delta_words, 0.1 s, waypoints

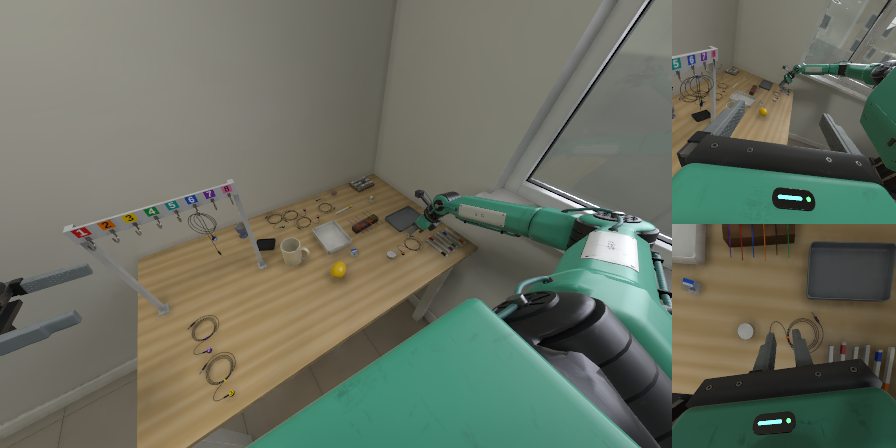R 320 662 658, -27 91 31, 70 -3 71, 24. L -403 315 175, 79 15 59, 61 -18 -77, 110. Base. Head -29 44. Camera 781, 0 69 72, 100 0 0

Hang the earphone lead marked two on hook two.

R right 20 down 50 away 10 cw 3 L left 1 tipaway 0 B499500500 E501500
